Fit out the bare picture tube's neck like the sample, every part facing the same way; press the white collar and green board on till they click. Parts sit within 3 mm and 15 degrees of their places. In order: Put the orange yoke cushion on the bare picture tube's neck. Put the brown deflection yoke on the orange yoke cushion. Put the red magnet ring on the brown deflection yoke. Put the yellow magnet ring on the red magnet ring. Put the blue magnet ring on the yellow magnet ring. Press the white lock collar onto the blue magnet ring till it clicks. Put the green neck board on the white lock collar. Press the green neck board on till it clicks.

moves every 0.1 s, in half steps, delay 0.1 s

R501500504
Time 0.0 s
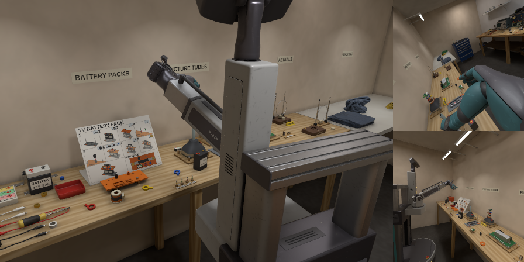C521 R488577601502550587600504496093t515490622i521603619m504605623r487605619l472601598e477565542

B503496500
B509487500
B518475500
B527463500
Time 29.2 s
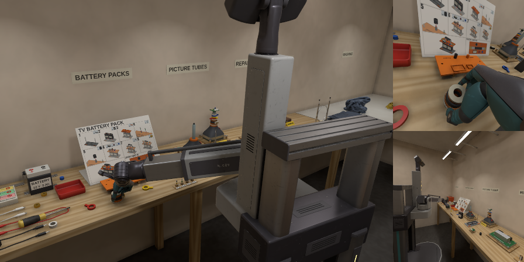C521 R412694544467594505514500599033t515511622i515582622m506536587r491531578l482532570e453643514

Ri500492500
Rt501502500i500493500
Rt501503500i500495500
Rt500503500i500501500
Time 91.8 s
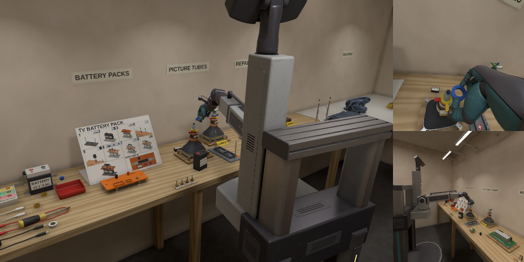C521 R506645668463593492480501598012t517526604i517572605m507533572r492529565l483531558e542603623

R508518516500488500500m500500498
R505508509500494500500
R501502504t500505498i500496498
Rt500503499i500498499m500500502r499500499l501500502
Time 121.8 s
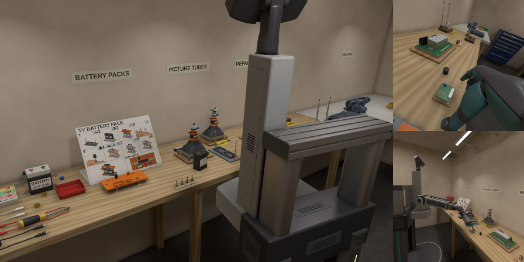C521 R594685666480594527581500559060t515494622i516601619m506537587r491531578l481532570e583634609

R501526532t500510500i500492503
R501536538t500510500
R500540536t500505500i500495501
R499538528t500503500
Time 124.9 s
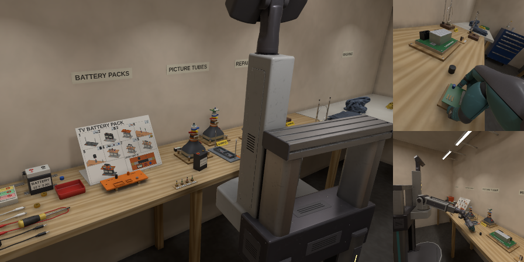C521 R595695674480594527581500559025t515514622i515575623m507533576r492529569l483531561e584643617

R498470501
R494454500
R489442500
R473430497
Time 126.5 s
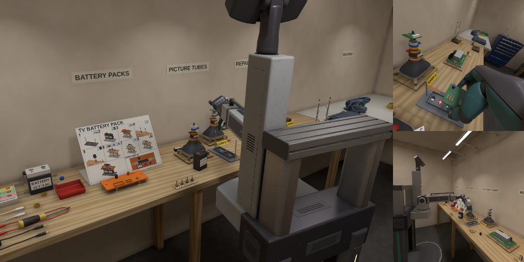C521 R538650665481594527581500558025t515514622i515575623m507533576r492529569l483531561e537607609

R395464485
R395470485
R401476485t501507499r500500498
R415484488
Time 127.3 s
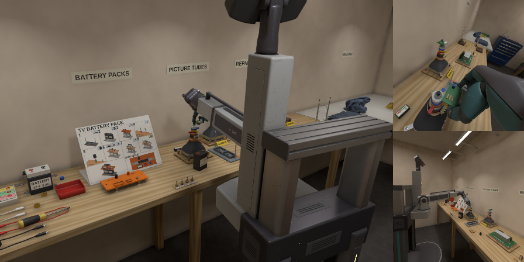C521 R505642659481594528581499558025t515515622i515575623m507533576r492529569l483531561e509600606

R498502501498498501500
hold
hold
R501500504
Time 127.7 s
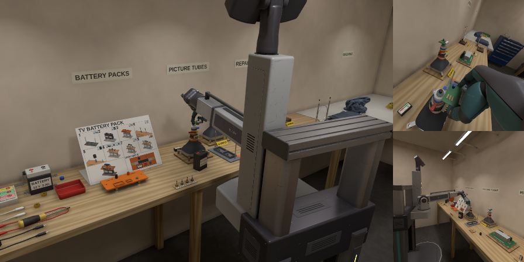C521 R505643659480594527581500559025t515515622i515575623m507533576r492529569l483531561e509600606

hold
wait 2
R497500510
R492498518
R483498530499502496500
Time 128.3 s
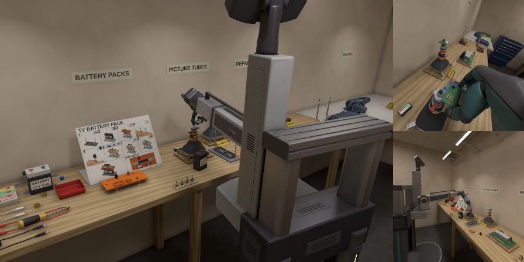C521 R504643660480594527581500559025t515515622i515575623m507533576r492529569l483531561e508600608

R479500535
R481504535499500496500
R488506526
R495508515
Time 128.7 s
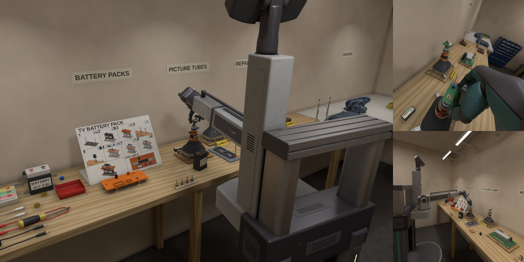C521 R500643666483595526581498559025t515515622i515575623m507533576r492529569l483531561e503600615

R498510507500500500500
R501512502
R501512502
R501510502
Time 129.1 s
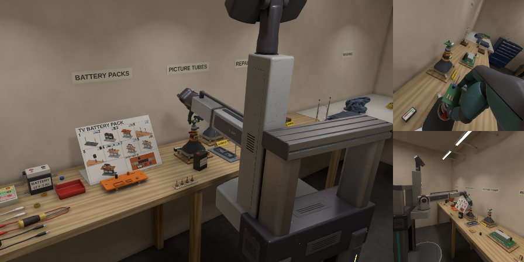C521 R500645667483595526581498559024t515515622i515575623m507533576r492529569l483531561e503602615

R501506502
hold
R500502500t500503500i500493500
hold
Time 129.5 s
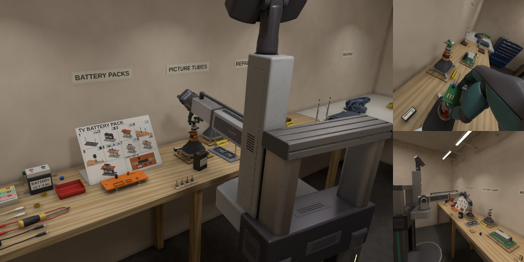C521 R500646667483595526581498559021t516517622i515574623m507533576r492529569l483531561e503603615

hold
Ri501494500
hold
R501500502
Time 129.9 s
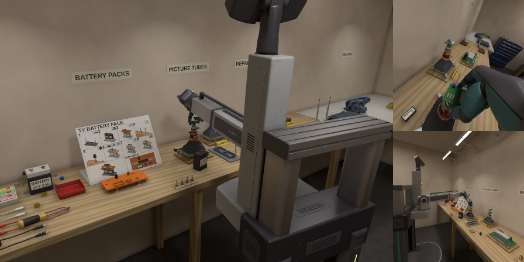C521 R500646667483595526581498559021t516518622i515575623m507533576r492529569l483531561e503603615

R501496502i500493499
R500490500
R503484497
R505482492
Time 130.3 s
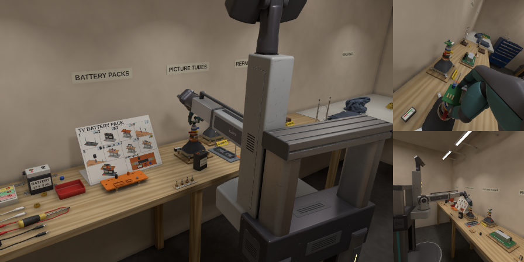C521 R500645667483595526581498559020t516518622i515573623m507533576r492529569l483531561e503601615

R512484485501500502500t500505499i501495499
R515488477501500504500i501496500
R519494472501500504500
R519500472501500504500t500503500i500497500
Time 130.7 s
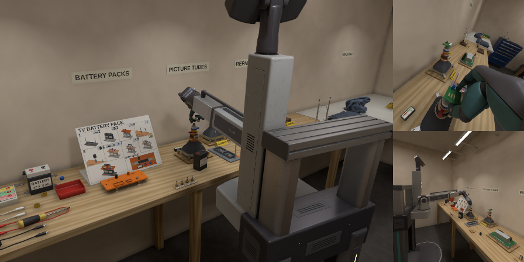C521 R502642663482595526581499559013t516522621i516567622m507533576r492529569l483531561e507599610

R514502480t500503500i500497500
R510502488t499500501i499502500m499503511r499502509l499502510
Rt499503501i499500500
R502500499t500504501i500499500
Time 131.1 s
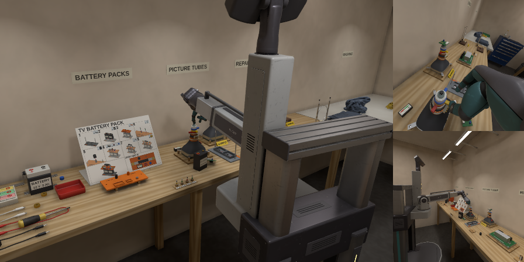C521 R505642659480594527581500559011t515524622i516566623m506535582r492530574l482531566e509599607

Rt500505500i500499500
Rt500505500i500498500
Rt500505500i501496500
Rt500505500i501495499
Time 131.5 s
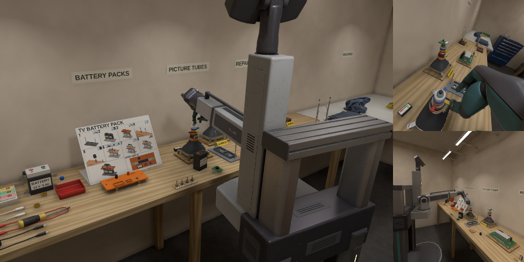C521 R505642659481594527581500559005t515530622i516564622m506536586r491532578l482532570e509599607

Rt500505500i501495499
Rt500505500
Rt500504500i499504501
Rt500504500
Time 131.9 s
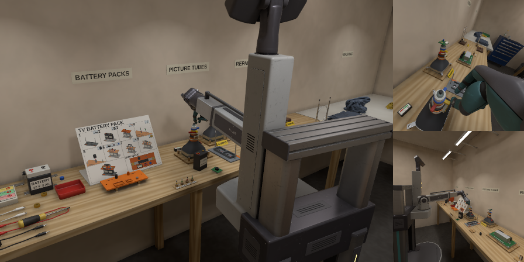C521 R505642659481594527581500559000t515536622i517559621m506536586r491532578l482532570e509599607

Rt499505500i499502500
Rt499505500i500496499
Rt500505500i500499500
Ri500503501
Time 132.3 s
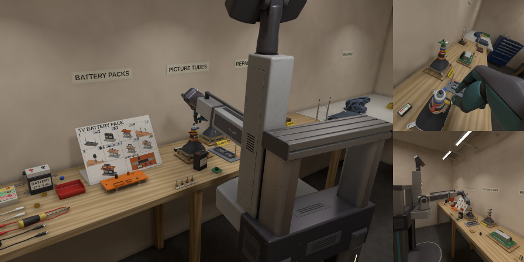C521 R505642659481594527581500559000t515540623i516560622m506537587r491532578l482532570e509599607

Ri500503500
Ri500498500
Ri499500500 B499499500
Ri499502501 B493493500
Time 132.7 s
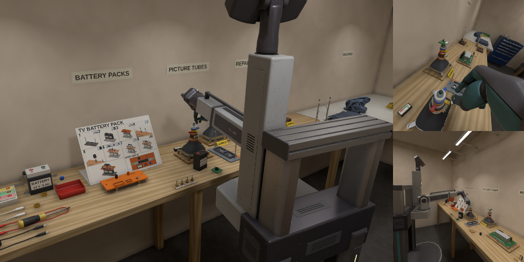C521 R505642659481594527581500559000t516541623i516561622m506537587r491532578l482532570e509599607

Ri500499500 B483484500
Ri501496499 B473474500
Ri501495499 B466467500
B461462500
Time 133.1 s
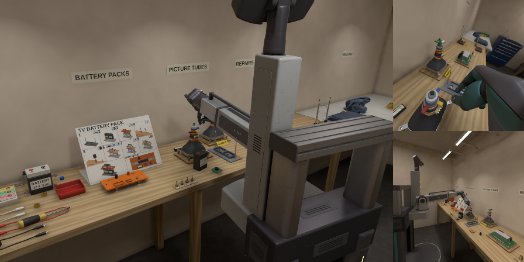C521 R515642655481594527581500559000t516541623i516560622m506537587r491532578l482532570e522599602

R502500499i499504501 B459460500
B459460500
Ri499502501 B462463500
Ri500496499 B468469499
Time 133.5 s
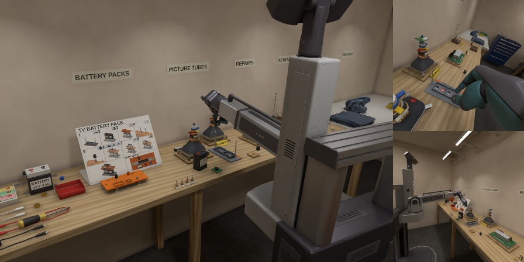C521 R537642647481594527581500559000t516540623i516562622m506537587r491532578l482532570e544600594

B476477499
B485486500
Ri500499500
Ri499505501
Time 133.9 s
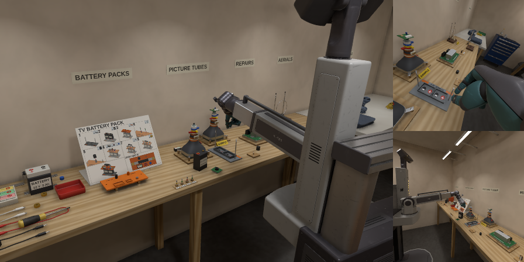C521 R549642643480594527581500559000t516541623i516558621m506537587r491532578l482532570e553600590

Ri499504501
Ri500499500
Ri501496499
Ri501495499
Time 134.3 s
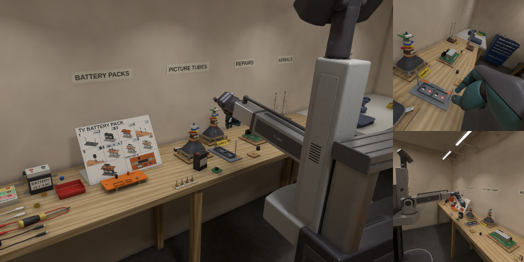C521 R548642643481594527581500559000t516540623i516560622m506537587r491532578l482532570e553599590

hold
hold
Ri500497500
Ri500497499
Ri500497499
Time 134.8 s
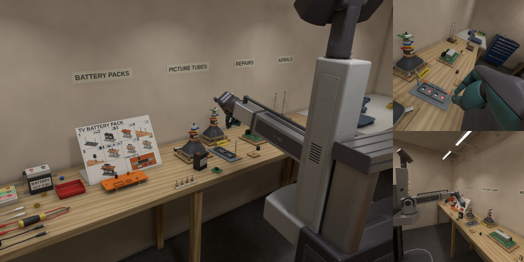C521 R548642643481594527581500559000t516540623i517554621m506537587r491532578l482532570e553599590

R502502499497498499500t499497500i499505501
R501504497497494497500t499480501i498521503
R502510493494488496500t499467500i498533502
R502514489491482493500t500468499i499529500
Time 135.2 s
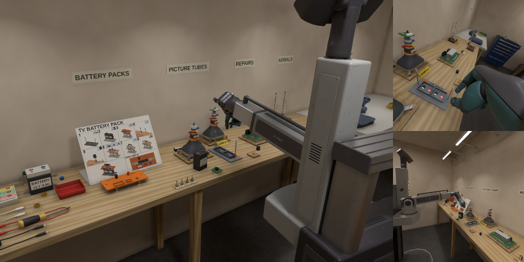C521 R548643642481595524578500562018t515523624i515574623m506536587r491532578l482532570e553600590

R502520482488476490500t500481498
R501522478486472486500t500493498
R502524476486468484500
R502526476486468484500i500501500
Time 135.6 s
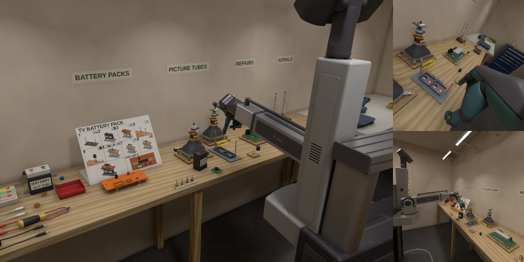C521 R549648637487598512565499576044t515505622i515590622m506536587r491532578l482532570e555602587

R502526476486468484500
R500526477487468481500
R499526475489466481500
R501528474491468480500
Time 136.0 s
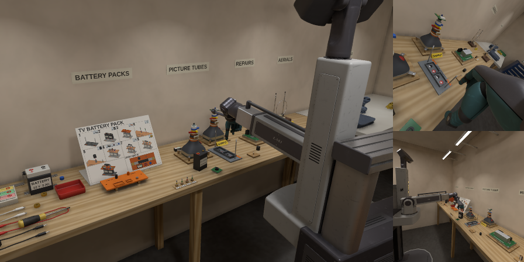C521 R549653631499600501545500589044t515504622i515591622m506536587r491532578l482532570e556606584

R501526474491468480500
R499526475492468479500
R497528475492466479500
R497528475494468479500
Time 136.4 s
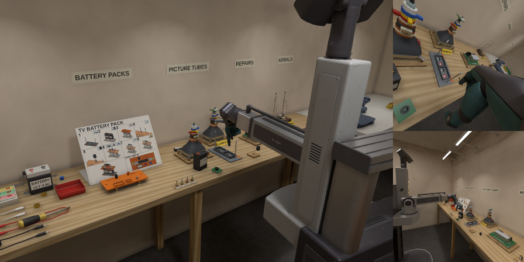C521 R550659625514599497523500597044t515504622i515591622m506536587r491532578l482532570e556610579

R494526477496468478500
R490528478499468479500
R485528482499468479500
R482526485501468478500
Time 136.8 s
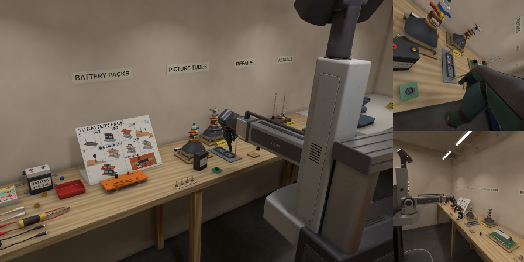C521 R548664620530595501500500600044t515504622i515591622m506536587r491532578l482532570e554616573

R478528487501468478500
R476528487503468478500
R472528489503466478500
R471528489505466479500
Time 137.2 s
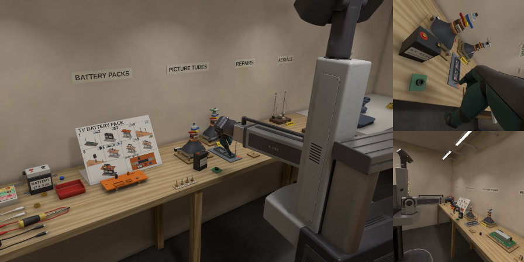C521 R544670617544589511476500597044t515504622i515591622m506536587r491532578l482532570e549622568

R471530489508468480500
R471528491508468480500
R471528491508468480500
R473528491510468481500
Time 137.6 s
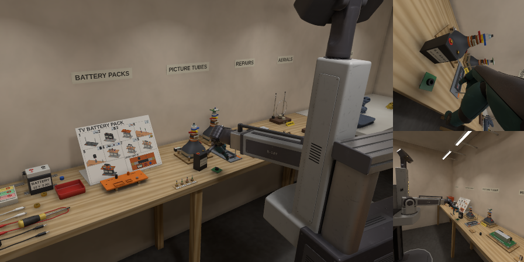C521 R538675616553581527454500589044t515504622i515591622m506536587r491532578l482532570e546630563

R472530489511466483500
R472530489511466483500
R475528490513468484500
R477528489513470484500
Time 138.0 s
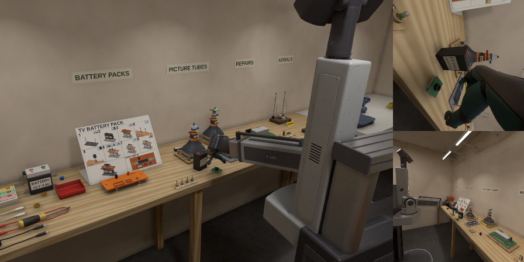C521 R532681614554570547434500575044t515504622i515591622m506536587r491532578l482532570e545638556

R480524492512474487500
R483520494509478490500
R488514496507484495500
R494508500504490499500
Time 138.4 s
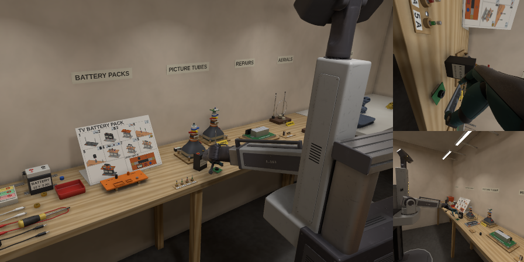C521 R528685612550562560423500564044t515504622i515591622m506536587r491532578l482532570e545644552

R498504501502496499500
hold
hold
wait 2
R507508508t500502500i500497500
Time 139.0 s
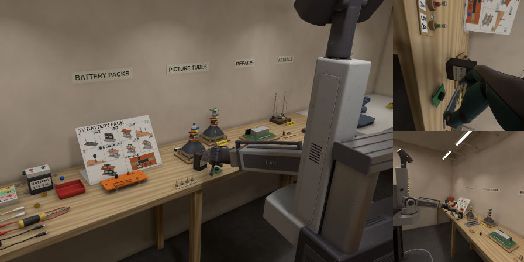C521 R527685612549561562422500562044t515504622i515591622m506536587r491532578l482532570e545645552

R511516513t500506500i500494501l501500500
R516528520t502526497i502475500m500499497r500499497l501499498
R517538524500498500500t500502500i500499500m500500501r500500499l501500501
R517542524m500500501
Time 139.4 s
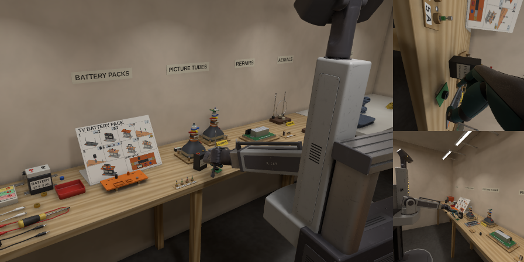C521 R530691616549561562422500562021t516519621i516575623m506536585r491531577l482532569e548649554

R515542518500498500500r500500501
R510536511
R505530507
R501522504
